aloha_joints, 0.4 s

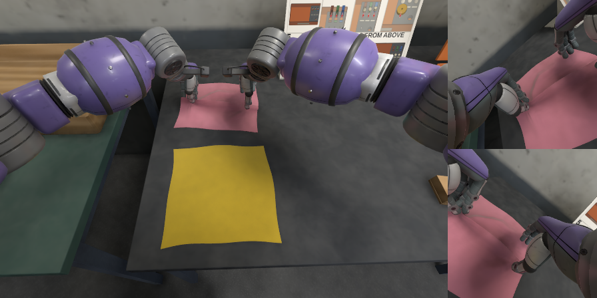R joints 105 25 -89 76 47 -60 59, 663 -66 34, 2 0 -100, 100 7 2, 54, tips 15 12 124, 21 81 125, 4 81 125, -12 81 122. L joints 97 28 -75 77 43 -63 48, 665 93 34, 1 0 -100, -99 11 -1, 0, tips 16 -35 124, 22 -48 125, 4 -47 123, -12 -47 122. Torso joints 395. Base. Head 0 54. Camera 171 0 445, 59 0 -81, 0 -100 0
[1.693, 0.481, -1.303, 1.351, 0.750, -1.095, 0.829, 0.00, 0.016, -0.035, 0.124, 0.022, -0.048, 0.125, 0.004, -0.047, 0.123, -0.012, -0.047, 0.122, 1.839, 0.429, -1.547, 1.334, 0.814, -1.048, 1.032, 0.56, 0.015, 0.012, 0.124, 0.021, 0.081, 0.125, 0.004, 0.081, 0.125, -0.012, 0.081, 0.122, 0.395, 0.000, 0.000, 0.000, 0.000, 0.943]

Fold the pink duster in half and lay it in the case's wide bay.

[1.693, 0.481, -1.303, 1.351, 0.751, -1.095, 0.829, 0.00, 0.017, -0.049, 0.119, 0.020, -0.037, 0.120, 0.004, -0.047, 0.122, -0.012, -0.047, 0.122, 1.823, 0.427, -1.549, 1.323, 0.801, -1.033, 1.033, 0.56, 0.015, 0.012, 0.124, 0.021, 0.081, 0.125, 0.004, 0.081, 0.125, -0.013, 0.081, 0.122, 0.395, 0.000, 0.000, 0.000, -0.001, 0.942]
